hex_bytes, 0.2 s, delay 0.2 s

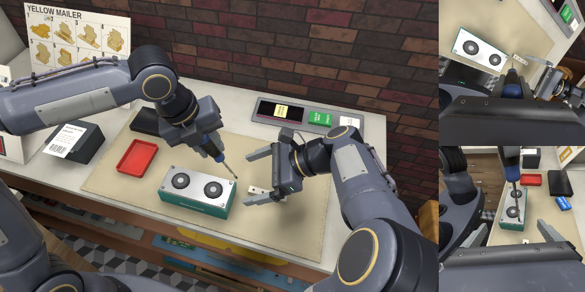R 48 597 367, -79 61 9, 11 0 99, 110. L -37 497 382, 35 93 5, 92 -36 14, 29. Base. Camera 1542, -3 79 61, 100 4 0

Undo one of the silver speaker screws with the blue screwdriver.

6E27C892473F83A89700089273679C9907FA7FBFF1800800800
